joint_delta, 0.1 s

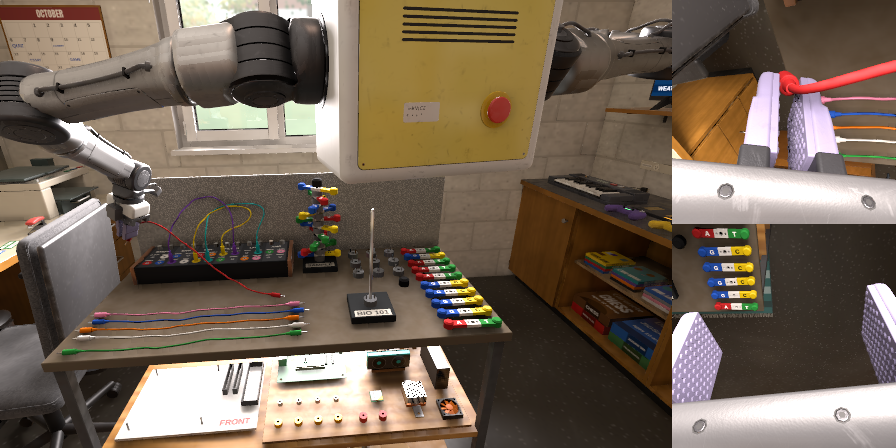R joints 124 84 -112 125 99 -98 40, 366 -420 471, 0 0 -100, 0 -100 0, 94. L joints 68 74 -99 85 64 -54 -13, 469 602 181, 18 28 -94, -59 -74 -33, 10. Torso joints 510. Camera -514 268 528, 91 -23 -36, -25 -97 -1

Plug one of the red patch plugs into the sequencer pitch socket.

L497504524485559536524490
